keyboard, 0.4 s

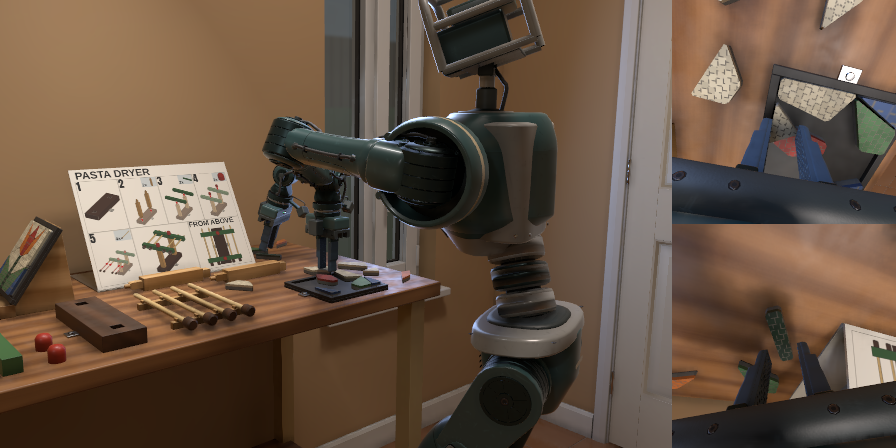R -190 366 1759, -28 95 11, -33 1 -94, 31. L -21 364 1517, 0 100 -1, 64 0 -77, 28. Base. Camera 405, 0 17 99, 100 0 0

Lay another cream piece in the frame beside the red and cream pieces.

R> d1 f10 L> d1 f7 x10
